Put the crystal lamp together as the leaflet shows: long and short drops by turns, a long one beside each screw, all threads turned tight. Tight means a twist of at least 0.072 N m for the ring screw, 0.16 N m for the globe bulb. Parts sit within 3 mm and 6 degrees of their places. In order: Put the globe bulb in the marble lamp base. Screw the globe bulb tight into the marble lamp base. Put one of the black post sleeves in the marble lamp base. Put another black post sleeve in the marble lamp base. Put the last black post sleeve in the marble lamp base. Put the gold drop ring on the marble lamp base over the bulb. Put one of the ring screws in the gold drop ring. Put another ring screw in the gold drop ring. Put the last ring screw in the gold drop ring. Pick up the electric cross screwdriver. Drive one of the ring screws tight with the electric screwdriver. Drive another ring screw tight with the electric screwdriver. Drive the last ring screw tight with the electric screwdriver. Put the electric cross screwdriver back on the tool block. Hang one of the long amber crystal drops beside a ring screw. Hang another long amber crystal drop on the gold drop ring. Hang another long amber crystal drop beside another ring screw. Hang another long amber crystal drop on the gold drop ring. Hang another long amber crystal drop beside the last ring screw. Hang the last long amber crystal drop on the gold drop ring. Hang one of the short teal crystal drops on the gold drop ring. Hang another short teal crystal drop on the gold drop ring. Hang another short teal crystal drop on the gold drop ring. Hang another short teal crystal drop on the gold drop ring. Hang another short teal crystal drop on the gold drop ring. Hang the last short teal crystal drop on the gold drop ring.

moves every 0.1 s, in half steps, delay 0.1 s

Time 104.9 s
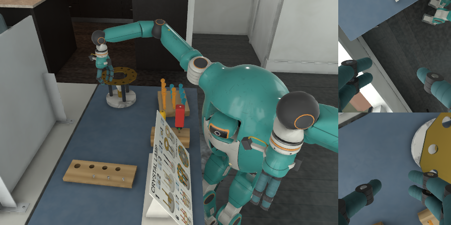C537 R423679548500600502538498593027t500478646i512522647m488522647e491619577 L561632347500600500559500581060t500539645i512462646m488462646e627608352

R502518383497474499500t500508497i500494498m500493498
R501526385499476498500t500504499i500496499m500496499
R500532388500476500500t500508497i500494498m500494498
R502534387498474501500t500514495i500489497m500489497
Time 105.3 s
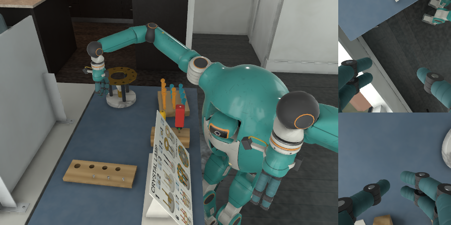C537 R423684523500600502519498598011t500486644i512514646m488514646e480622569 L561632347500600500559500581060t500539645i512462646m488462646e627608352

R503534389497476499500t500500501i500500501m500499500
R503534389497476499500t500494503m500503502
R501536385498474501500i500505502e450520430
R502534387500476500500m500503501e454518424
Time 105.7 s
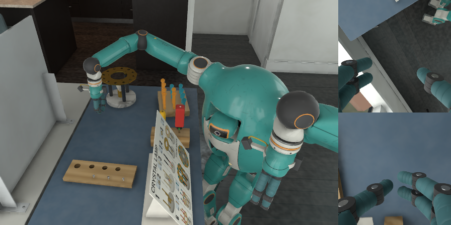C537 R423691498500600501500499600009t500487645i512513646m488513647e469626555 L561632347500600500559500581060t500539645i512462646m488462646e626608352

R502534387500476500500e459518420
R502534387498476501500
R502534387498474501500
R503536389500476500500
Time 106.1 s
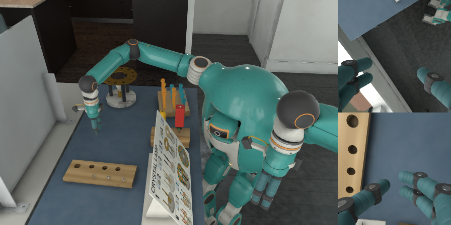C537 R424699473500600501481499598011t500485646i512514646m488514647e461631536 L561632347500600500559500581060t500539645i512462646m488462646e626608352

R501534385500476500500
R503534389498476501500
R503540391498476501500
R501546400498478501500
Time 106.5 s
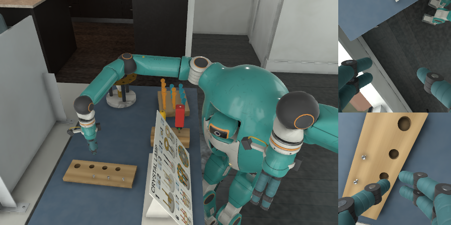C537 R424707448501600501463500593012t500485646i512514646m488514647e458639513 L561632347500600500559500581060t500539645i512462646m488462646e626608352

R501556433498484501500
R502560467e505528464
R501540491499498503500
hold
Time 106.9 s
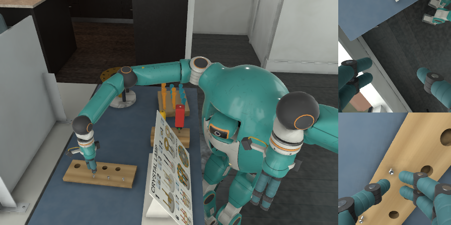C537 R424718439500600500457500590012t500485646i512514646m488514647e459645502 L561632347500600500559500581060t500539645i512462646m488462646e626608352

R500500500
R500502500500500500500
hold
hold
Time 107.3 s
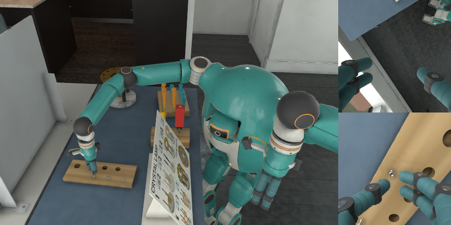C537 R424718439500600500456500590012t500485646i512514646m488514647e459645503 L561632347500600500559500581060t500539645i512462646m488462646e626608352

hold
hold
R498498501
hold
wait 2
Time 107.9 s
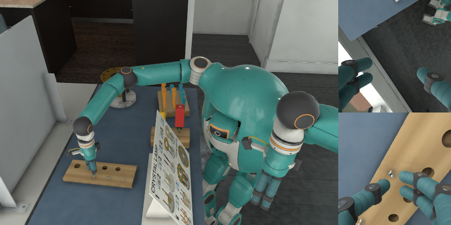C537 R424718439500600500457500590012t500485646i512514646m488514647e459645503 L561632347500600500559500581060t500539645i512462646m488462646e626608352

Rt500507499i500494500m500494500
hold
Rt500506499
hold
hold
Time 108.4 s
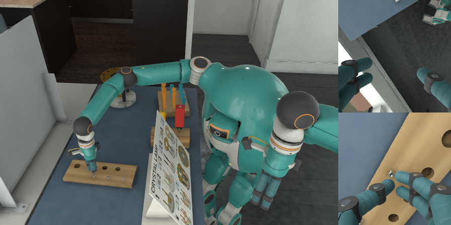C537 R424718439500600500457500590000t500492645i512508646m488508647e459645503 L561632347500600500559500581060t500539645i512462646m488462646e626608352

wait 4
R501512491
R501524482
R502530484
R501528493
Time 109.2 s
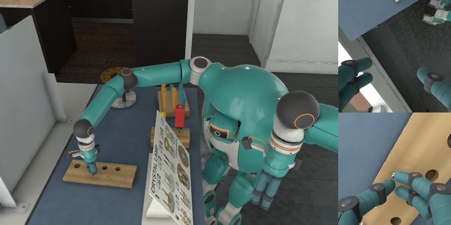C537 R424721436500600500456500590000t500492645i512508646m488508647e459648499 L561632347500600500559500581060t500539645i512462646m488462646e626608352

R502522499
R500516500
hold
R500504500
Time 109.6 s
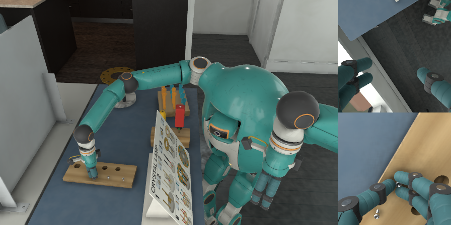C537 R424726436500600500457500590000t500492645i512508646m488508646e460650499 L561632347500600500559500581060t500539645i512462646m488462646e626608352

Rt500501500
hold
hold
R500500500t500501500
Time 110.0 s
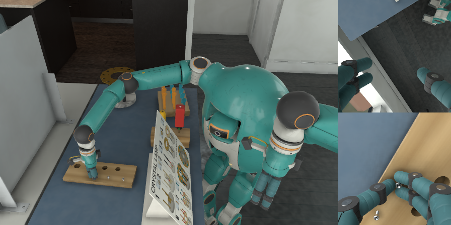C537 R424726436500600500457500590000t500493645i512508646m488508646e460650499 L561632347500600500559500581060t500539645i512462646m488462646e626608352

R500498500
R500494500
R501482502
R502452514t500499499
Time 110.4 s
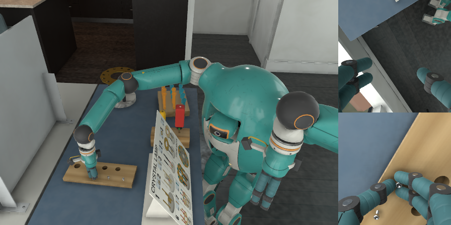C537 R424725436500600500456500590000t500493645i512508646m488508647e460649499 L561632347500600500559500581060t500539645i512462646m488462646e626608352

R503426533
R506430569e491448579
R509448602e494452608
R510458621t500501500e501462620
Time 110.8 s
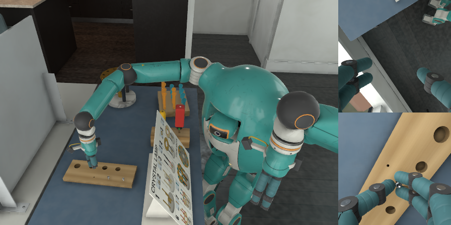C537 R425711447499600500457500590000t500492644i512508646m488508647e458639516 L561631347499600500559500581060t500539645i512462646m488462646e627608352

R513464622e513466618
R511460618
R511460618
R513464622
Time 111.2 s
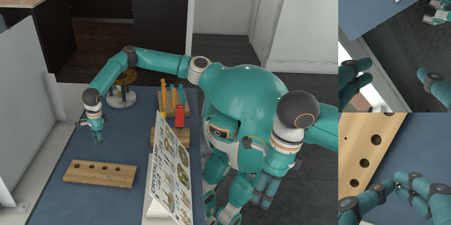C537 R428702473499600500457500590000t500492644i512508646m488508647e463631542 L561631347500600500559500581060t500539645i512462646m488462646e627608352

R512462620
R512462620501500497500
R511462618
R512462620
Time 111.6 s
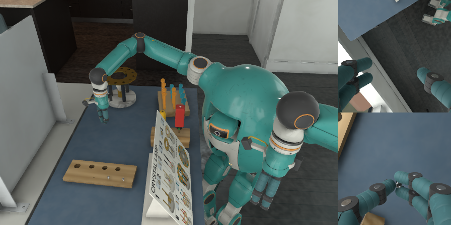C537 R431694500500600500456500590000t500493644i512508646m488508647e474625563 L561632347500600500559500581060t500539645i512462646m488462646e627608352

R512462620
R511462618
R511462618
R510462617e569484548
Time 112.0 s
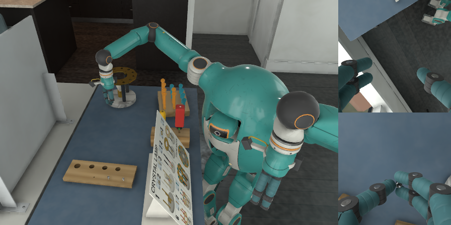C537 R434686526500600500456500590000t500493644i512508646m488508647e490618577 L561632347500600500559500581060t500539645i512462646m488462646e627608352

R512462620e569490543
R513468622
R513476624
R512482625502500499500
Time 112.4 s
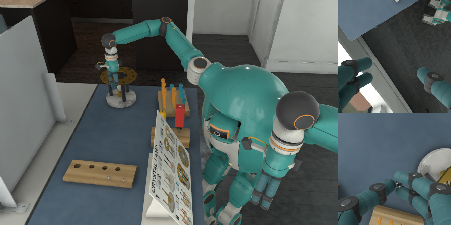C537 R436678553500600500456500590000t500493644i512508646m488508647e505616585 L561632347500600500559500581060t500539645i512462646m488462646e626608352

R512488625
R512492625e536500515
R513492624e529504512
R513492624e521504509
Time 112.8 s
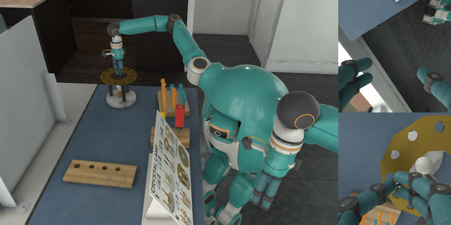C537 R439676580500600500456500590000t500493644i512508646m488508647e513615589 L561632347500600500559500581060t500539645i512462646m488462646e627608352

R511500618
R508526585
R504550548
R500538517
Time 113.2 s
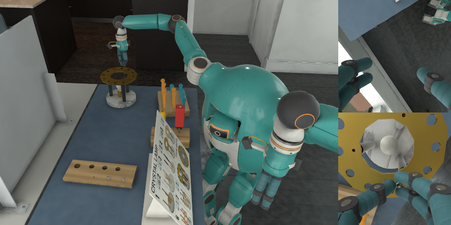C537 R442679602500600499456501590000t500493644i512508646m488508647e514617589 L561632347500600500559500581060t500539645i512462646m488462646e626608352

R501514504
hold
hold
hold
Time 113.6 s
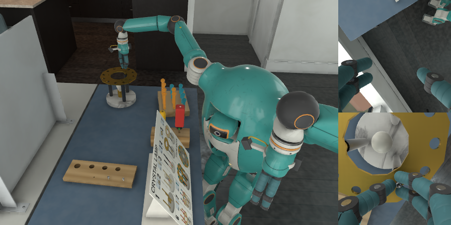C537 R442683603500600500456500590000t500493644i512508646m488508647e514617589 L561632347500600500559500581060t500539645i512462646m488462646e626608352

hold
R498504501
R500510500
R500512500
R501512502
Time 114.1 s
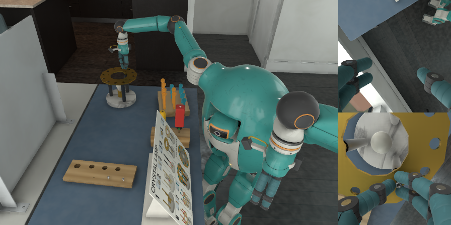C537 R442684603500600500456500590000t500493644i512508646m488508647e514617589 L561632347500600500559500581060t500539645i512462646m488462646e626608352

R500508500
R500506500
R500504500
R500504500
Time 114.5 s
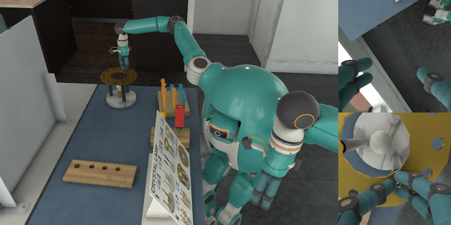C537 R442686603500600500456500590000t500493644i512508646m488508647e514617589 L561632347500600500559500581060t500539645i512462646m488462646e626608352

hold
R500502500
R500502500
hold
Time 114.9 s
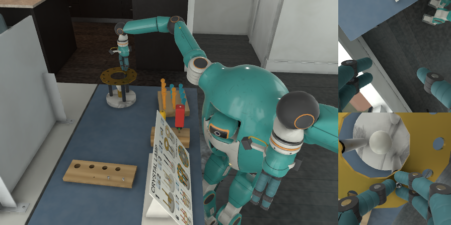C537 R442686603500600500456500590000t500493644i512508646m488508647e514617589 L561632347500600500559500581060t500539645i512462646m488462646e626608352

hold
R500502500
R503504501
R502504499
R500504500
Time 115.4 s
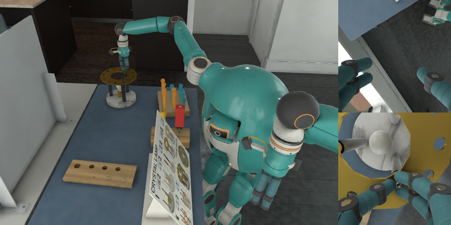C537 R442687603500600500456500590000t500493644i512508646m488508647e514617590 L561632347500600500559500581060t500539645i512462646m488462646e626608352

hold
R500502500i500500501
hold
hold
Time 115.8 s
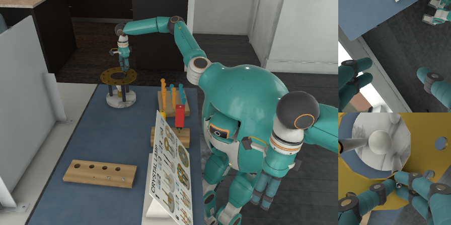C537 R442687603500600500456500590000t500493644i512508647m488508647e514617590 L561632347500600500559500581060t500539645i512462646m488462646e626608352

hold
Ri500499499
Ri500501499
R502502499
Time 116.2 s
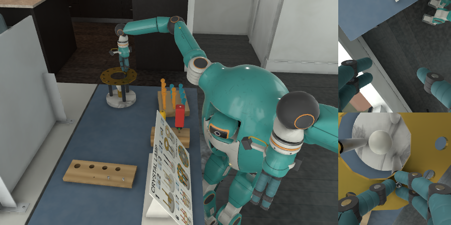C537 R442687603500600500456500590000t500493644i512508647m488508647e514617590 L561632347500600500559500581060t500539645i512462646m488462646e626608352

hold
R503500501i500501500
hold
Ri500499500
